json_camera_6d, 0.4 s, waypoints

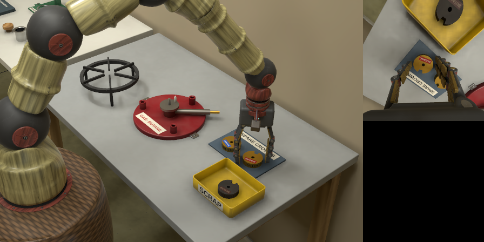R 206 99 1562, 1 80 59, -99 -6 10, 71. Camera 1043, 0 -80 -60
{"arm": {"position": [0.206, 0.099, 1.562], "rotation": [-0.115, 0.590, -0.799, -0.993, -0.063, 0.096], "gripper": 0.071}}

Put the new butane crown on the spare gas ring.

{"arm": {"position": [0.206, 0.099, 1.562], "rotation": [-0.115, 0.590, -0.799, -0.993, -0.062, 0.097], "gripper": 0.047}}
